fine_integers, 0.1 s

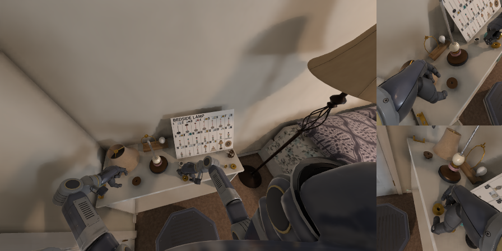R 348 -57 22, -22 18 -96, 64 77 0, 30, tips 16 16 107, 16 78 108, 6 44 74, -10 40 66, -21 39 60. L 383 272 142, -8 -19 -98, -91 42 0, 26, tips 15 -18 124, 15 -76 126, 6 -44 74, -10 -40 66, -21 -39 60. Base. Camera 107 -17 832, 62 -15 -77, -23 -97 0
34814,-5723,2193,-9842,-26976,-1367,3036,1552,1561,10715,1581,7834,10776,612,4360,7426,-1018,4029,6637,-2087,3939,5980,38305,27166,14216,15928,-25001,1706,2642,1480,-1824,12443,1510,-7557,12565,645,-4376,7399,-961,-4005,6561,-2131,-3927,5983,0,0,0

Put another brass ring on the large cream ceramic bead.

35212,-5575,723,-9848,-26989,-1370,3053,1562,1540,10713,1553,7876,10686,632,4359,7491,-1028,4030,6650,-2051,3942,5981,38325,27168,14208,15926,-24999,1707,2619,1496,-1793,12443,1510,-7551,12563,645,-4356,7329,-963,-4007,6516,-2110,-3929,5987,18,-14,-1
